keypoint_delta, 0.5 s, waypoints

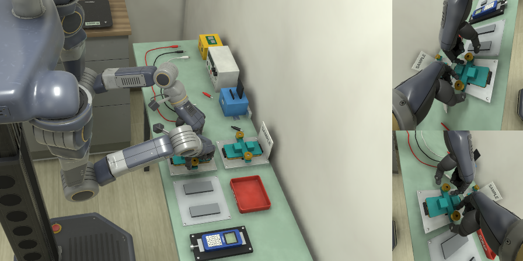R 91 1052 868, 0 100 0, 53 0 85, 26, tips 15 18 124, 15 75 126, 6 43 74, -10 40 66, -21 39 60. L 70 1053 960, -1 100 0, -85 -1 53, 25, tips 15 -19 124, 15 -74 125, 6 -44 72, -10 -41 63, -22 -39 57. Base. Camera 1957, 7 72 69, 100 -9 0

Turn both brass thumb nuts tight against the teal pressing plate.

R503500500498500500498500500t500500500i500500500m500500500l500500500 L485500497506500500498500504t500500500i500499500m500500503r500501503l501500502 B500500500
